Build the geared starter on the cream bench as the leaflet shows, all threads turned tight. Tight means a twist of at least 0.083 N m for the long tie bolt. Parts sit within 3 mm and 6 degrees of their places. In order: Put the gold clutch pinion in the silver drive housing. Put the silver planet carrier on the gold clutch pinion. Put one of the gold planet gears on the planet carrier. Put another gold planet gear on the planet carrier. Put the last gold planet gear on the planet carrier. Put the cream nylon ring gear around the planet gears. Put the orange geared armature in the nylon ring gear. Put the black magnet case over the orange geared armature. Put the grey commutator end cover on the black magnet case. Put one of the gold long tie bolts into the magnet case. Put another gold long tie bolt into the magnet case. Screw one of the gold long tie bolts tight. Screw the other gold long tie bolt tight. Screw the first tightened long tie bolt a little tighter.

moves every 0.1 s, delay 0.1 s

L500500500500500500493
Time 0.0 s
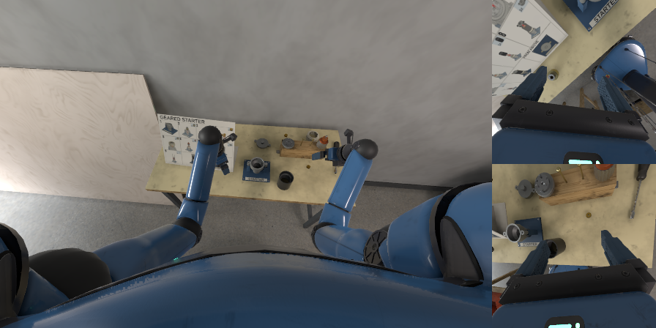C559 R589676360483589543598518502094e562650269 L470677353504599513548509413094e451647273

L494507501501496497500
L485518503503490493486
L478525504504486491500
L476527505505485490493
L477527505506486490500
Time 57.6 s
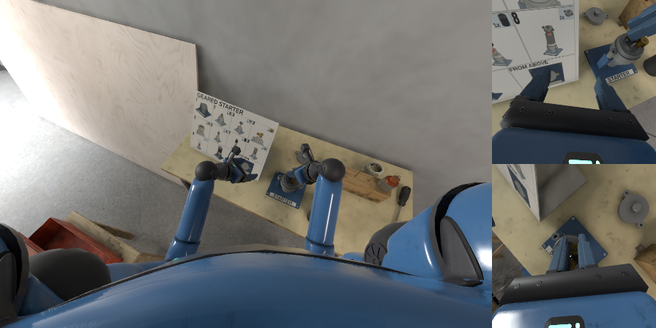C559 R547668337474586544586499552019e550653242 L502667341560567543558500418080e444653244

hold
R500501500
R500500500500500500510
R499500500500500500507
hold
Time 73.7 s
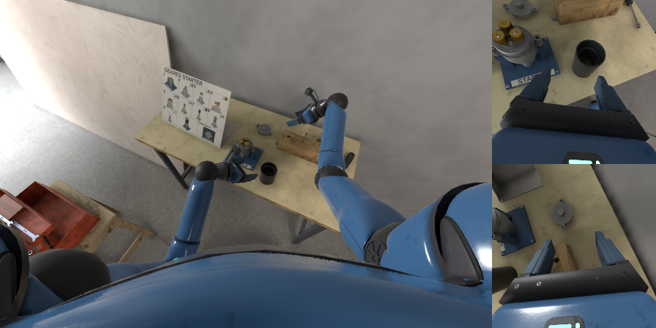C559 R562661410453576544568500573074e568628308 L502667341560567543558500418080e444653244

R554501510500516499500
R553503508500516500509
R550509503500515500500
R546515498500514499500
R541523492501513499500
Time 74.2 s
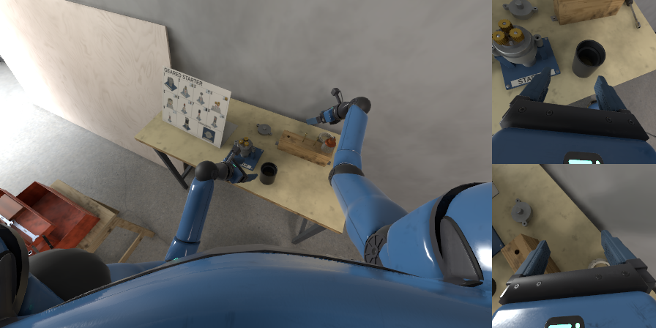C559 R593667412469577556588500548094e577625307 L502667341560567543558500418080e444653244

R538529487501512500500
R534535482500512500500
R530535481500511500500
R517522487500507500500
R505507496
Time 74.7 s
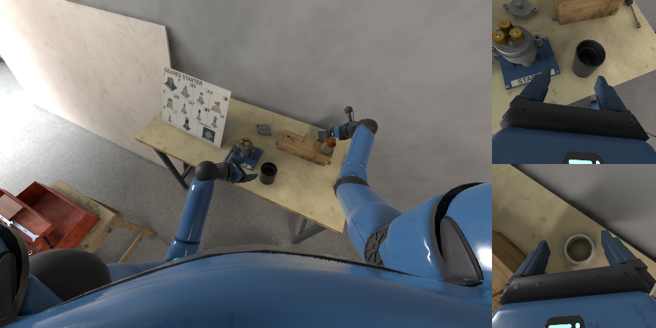C559 R607682405479576561595501532094e580631300 L502667341560567543558500418080e444653244

R500500500500500499500
hold
R499502500
R500515502
R500527504
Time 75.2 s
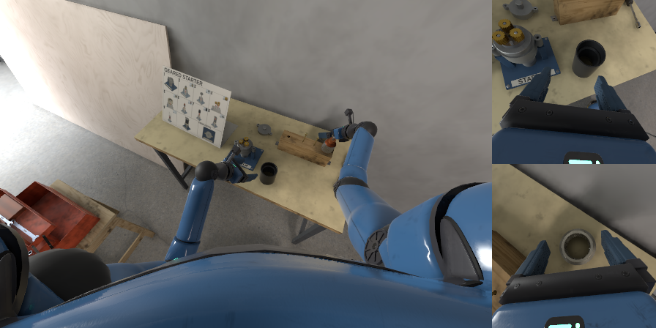C559 R608687405479577561595500532094e581630300 L502667341560567543558500418080e444653244

R500527503
R500520502
R500510500
hold
R500499499
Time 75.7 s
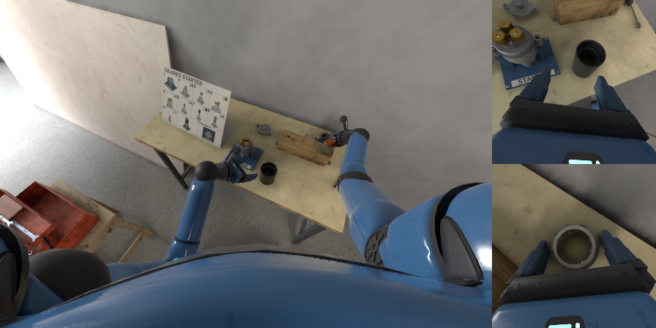C559 R608694406479577561595500532094e582627303 L502667341560567543558500418080e444653243

R500500500500500500460
R500500500500500500460
R500499500500500500460
R500500500500500500460
R500499500500500500460
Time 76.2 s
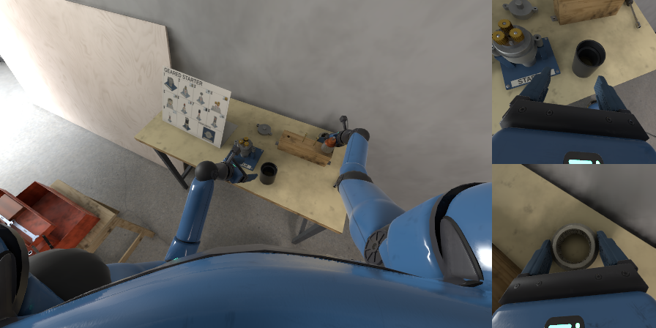C559 R608694406479576561595500532079e582627303 L502667341560567543558500418080e444653243

R500499500500500500490
R500499500500500500490
R500500500500500500490
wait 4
R500488500
R499475501
